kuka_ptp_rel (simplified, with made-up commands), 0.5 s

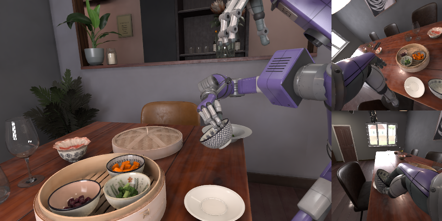R joints -12 75 52 133 116 -44 8, 396 -205 919, -5 64 -76, 91 35 24, 0, tips 15 40 124, 23 53 125, 7 53 125, -10 43 55. L joints 159 14 -70 88 -95 109 -108, 485 -22 1169, 0 0 -100, -100 0 0, 96, tips 15 12 123, 21 -106 124, 4 -106 125, -13 -107 122. Torso joints 278. Camera 828 317 1126, -40 -89 -22, -91 42 -5

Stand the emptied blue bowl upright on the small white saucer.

R: PTP_REL {A1 -0.60, A2 17.06, A3 -4.76, A4 2.50, A5 -22.73, A6 16.95, A7 8.92}
R: SET_middle({middle_x 0.2, middle_y -1.2, middle_z -0.9})
